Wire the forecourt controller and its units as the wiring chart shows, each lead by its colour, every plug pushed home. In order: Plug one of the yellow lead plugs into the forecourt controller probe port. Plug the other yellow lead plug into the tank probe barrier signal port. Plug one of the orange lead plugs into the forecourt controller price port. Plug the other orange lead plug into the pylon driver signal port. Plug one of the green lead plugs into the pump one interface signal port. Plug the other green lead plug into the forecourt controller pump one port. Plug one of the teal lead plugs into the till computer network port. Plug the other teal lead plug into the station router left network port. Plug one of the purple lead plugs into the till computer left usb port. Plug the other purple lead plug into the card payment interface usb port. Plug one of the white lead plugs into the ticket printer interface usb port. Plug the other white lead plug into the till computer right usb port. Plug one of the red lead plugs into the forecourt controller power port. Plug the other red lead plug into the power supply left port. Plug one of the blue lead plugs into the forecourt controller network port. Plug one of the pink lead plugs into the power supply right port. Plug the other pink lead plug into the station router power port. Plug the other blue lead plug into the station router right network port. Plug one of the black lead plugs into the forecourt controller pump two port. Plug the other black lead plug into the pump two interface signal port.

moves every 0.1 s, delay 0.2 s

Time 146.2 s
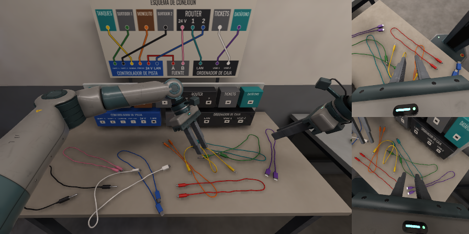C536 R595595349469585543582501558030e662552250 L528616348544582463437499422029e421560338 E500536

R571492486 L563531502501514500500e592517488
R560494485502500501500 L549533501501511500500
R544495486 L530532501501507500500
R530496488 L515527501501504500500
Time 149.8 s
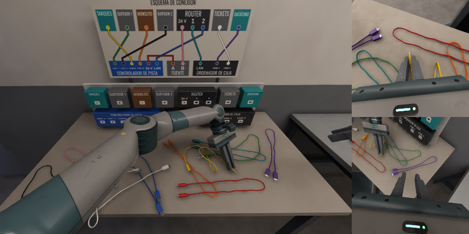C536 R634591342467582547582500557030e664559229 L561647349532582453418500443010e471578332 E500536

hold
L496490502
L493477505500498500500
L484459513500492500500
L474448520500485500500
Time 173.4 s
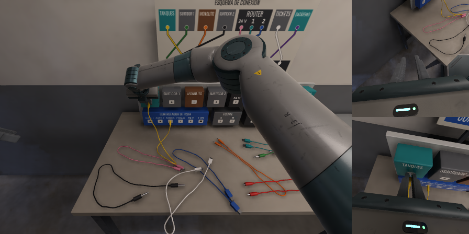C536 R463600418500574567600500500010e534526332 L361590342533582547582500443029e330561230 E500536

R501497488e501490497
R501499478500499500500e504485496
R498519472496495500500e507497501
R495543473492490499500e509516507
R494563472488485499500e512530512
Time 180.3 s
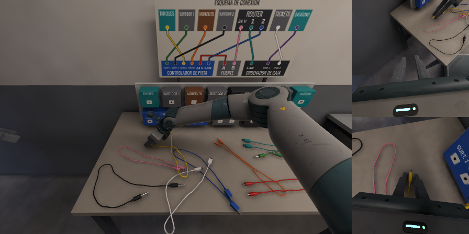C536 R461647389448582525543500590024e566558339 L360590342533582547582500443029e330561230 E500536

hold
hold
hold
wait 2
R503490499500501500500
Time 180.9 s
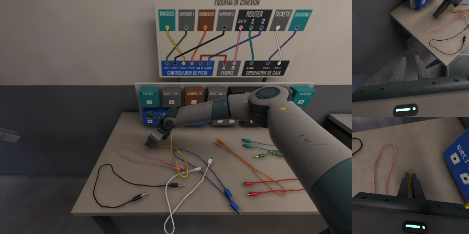C536 R461647389448582525543500590010e566558339 L360590342533582547582500443029e330561230 E500536

R505476500500504500500
R506460504500513500500e507478499
R507452509500523500500e503470498
R506450515500534500500
R506450522500541500500
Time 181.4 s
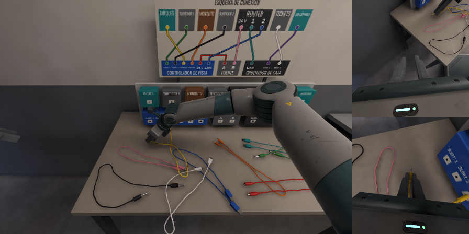C536 R462637390452582531554500584010e568552338 L360590342533582547582500443029e330561230 E500536

R504452524500545500500
R503453526501547500500
R501451523501547500500e448468493
R500447521501546500500e443468490
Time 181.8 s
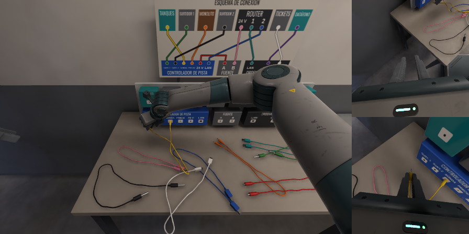C536 R464623397469582547584500555010e563543338 L360590342533582547582500443029e330561230 E500536

R500449519500537500500e449472489
R499456520500526500500
R500471522500515500500
R500485523
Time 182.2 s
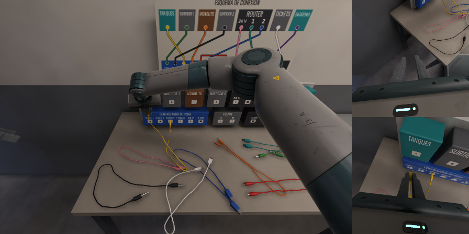C536 R464604405496582557600500506010e543531335 L361590342533582547582500443029e331561230 E500536

R501495518
hold
hold
hold
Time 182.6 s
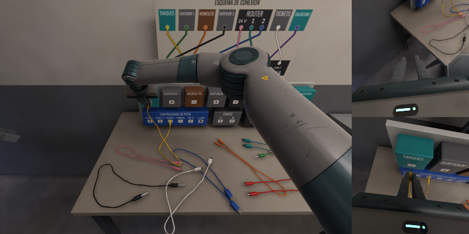C536 R463601412500582557600500500010e538532334 L361590342533582547582500443029e331561230 E500536

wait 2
R501500500
R501500502
R501500504
R501500506
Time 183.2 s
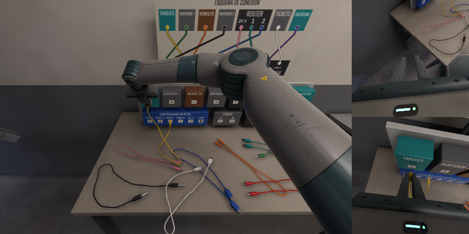C536 R463601412500582557600500500010e538532334 L361590342533582547582500443029e330561230 E500536

R500500506
R501500506
R501500506501500500500
R501500507
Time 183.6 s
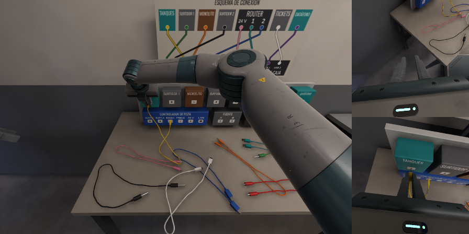C536 R463601414500582557600500500010e537534334 L361590342533582547582500443029e330561230 E500536

R501500508
R501500509
R501500508
R501500510
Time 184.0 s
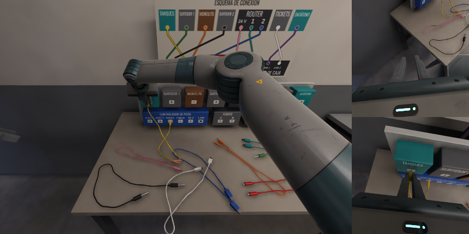C536 R463601416500582557600500500010e536535334 L361590342533582547582500443029e330561231 E500536

R501500511
R501500511
hold
hold
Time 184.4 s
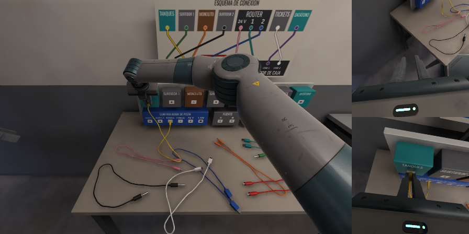C536 R463601418500583556600500500010e534536335 L361590343533582547582500443029e330561231 E500536

hold
R501500503501500500500
R501500500501500500519
R501500499
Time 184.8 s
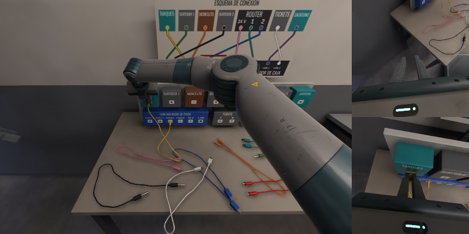C536 R463601418501583556600500500010e534536335 L360590343533582547582500443029e330561231 E500536

hold
hold
R501497496
R502492488e508489498
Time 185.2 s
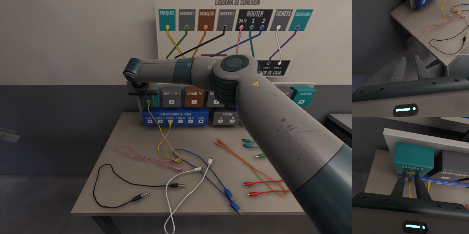C536 R463601417501582557600500499029e534536334 L361590342533582547582500443029e331561230 E500536

R506486477500499501500e518480499
R521481465500496501500e541470500
R538481459499492501500e563469500
R558490464499489500500e583476499
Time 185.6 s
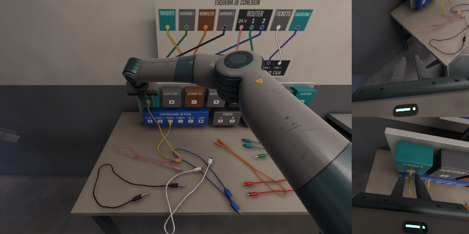C536 R464599414500582557600500500029e537533334 L361590342533582547582500443029e331561230 E500536

R572502472499486500500e594489497
R580513480499483500500e599500493
R582519485499481500500e600509488
R581522487499480500500e597515482
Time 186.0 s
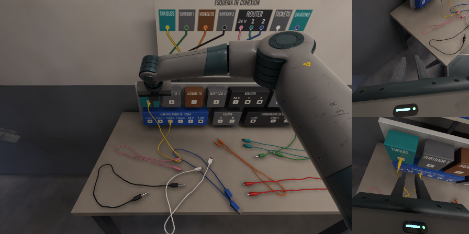C536 R479595403494582557599500511029e561524334 L361590342533582547582500443029e330561230 E500536

R581525488499480500500e594520476
R579526488500480500500e589523471
R579527488500479500500e585525465
R578530486500479500500e577526462
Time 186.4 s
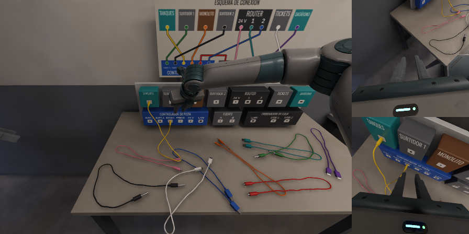C536 R509603398480582553594500535029e601529325 L360590342533582547582500443029e330561230 E500536

R577533485500480500500e572528458
R574537483500481500500e563530458
R570541482500483500500e555532459
R557545483500486500500e541530467
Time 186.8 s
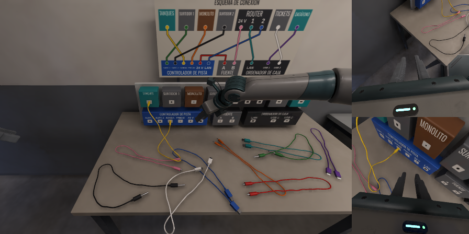C536 R535613394468582547582500557029e626539312 L360590342533582547582500443029e330561230 E500536

R542545486500489500500e527527477
R525540491500492500500
R512531495
R505519497500498500500
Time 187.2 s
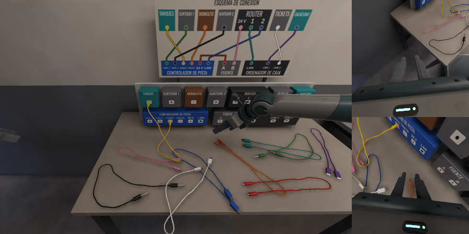C536 R553628389460582541572500569029e637548303 L360590342533582547582500443029e330561230 E500536

hold
hold
hold
hold
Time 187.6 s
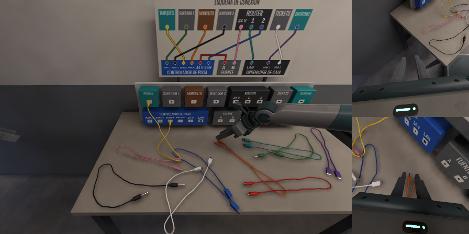C536 R555634388459582540570500571029e638551302 L360590342533582547582500443029e330561230 E500536

R499513498500500500491
R498525497
R498533497500499500500
R499531498e495512506
